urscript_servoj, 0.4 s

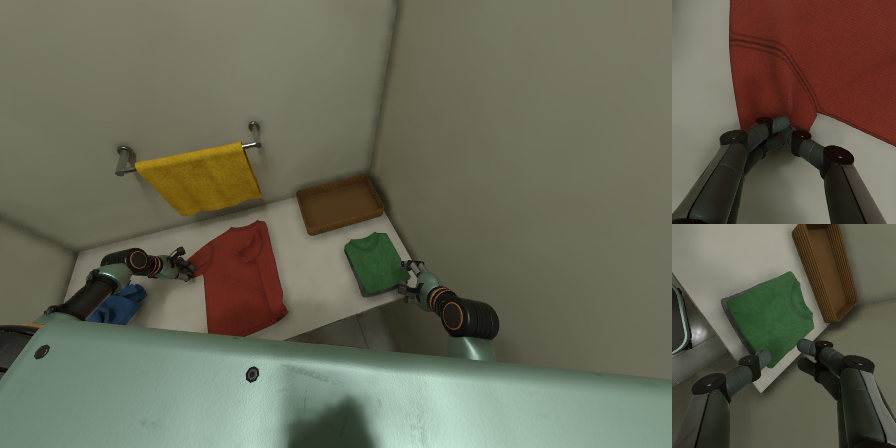R joints -36 -5 138 14 -66 -6, 359 -170 173, 60 25 -76, 80 -8 60, 28, tips 0 -23 145, 12 22 146, -12 22 146. L joints -18 52 76 66 -49 30, 373 560 19, 29 -6 -96, -66 -74 -15, 0, tips 0 5 145, 12 -2 146, -12 -8 146. Torso joints 842. Base. Head 5 57. Camera 120 7 790, 54 5 -84, 9 -100 0
servoj([-0.6349, -0.0831, 2.4144, 0.2506, -1.1480, -0.1026]) # right
rq_move(198) # right
set_thumb([0.000, -0.023, 0.145]) # right
set_index([0.012, 0.022, 0.146]) # right
set_middle([-0.012, 0.022, 0.146]) # right
servoj([-0.3072, 0.9113, 1.3291, 1.1490, -0.8529, 0.5236]) # left
rq_move(255) # left
set_thumb([0.000, 0.005, 0.145]) # left
set_index([0.012, -0.002, 0.146]) # left
set_middle([-0.012, -0.008, 0.146]) # left
set_torso([0.842])
set_base([0.000, 0.000, 0.0000])
set_head([0.0867, 0.9946])

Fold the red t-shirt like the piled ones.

servoj([-0.6348, -0.0818, 2.4144, 0.2512, -1.1480, -0.1014]) # right
set_thumb([0.000, -0.023, 0.146]) # right
servoj([-0.1907, 0.8631, 1.3734, 0.9611, -1.1161, 0.5883]) # left
set_thumb([0.000, -0.023, 0.126]) # left
set_index([0.012, 0.021, 0.132]) # left
set_middle([-0.012, 0.017, 0.134]) # left
set_base([0.000, 0.000, 0.0001])
